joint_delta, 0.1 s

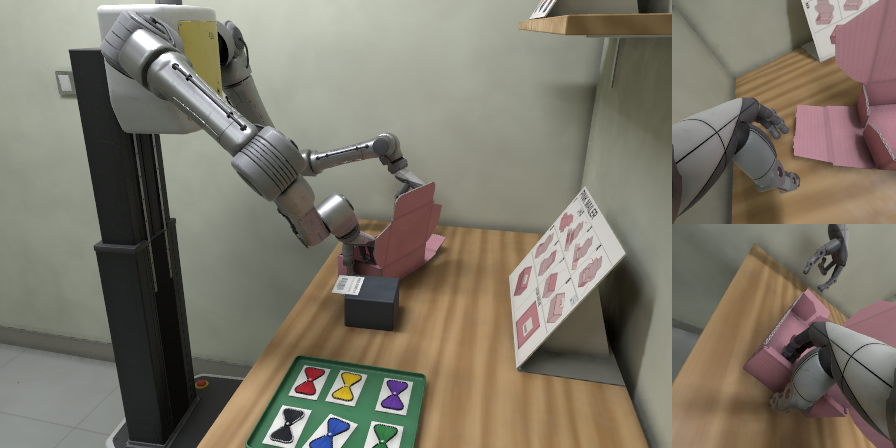R joints 55 33 -107 94 6 -27 61, 502 0 820, 7 -4 -100, 43 90 0, 53, tips 13 15 134, 25 81 135, 7 88 136, -11 43 71. L joints 15 13 2 91 23 -74 5, 619 315 879, -11 -21 -97, -99 4 10, 66, tips 12 -10 134, 26 -92 135, 7 -93 135, -11 -43 72. Torso joints 902. Base. Camera 667 -1251 1430, -17 92 -35, 98 18 -1

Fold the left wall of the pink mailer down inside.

R504486485484515491497508t500500500i502518501m500499500r500500500 L524509491431527539461500t500500500i500500500m500500500r500500499 T499 B500500500
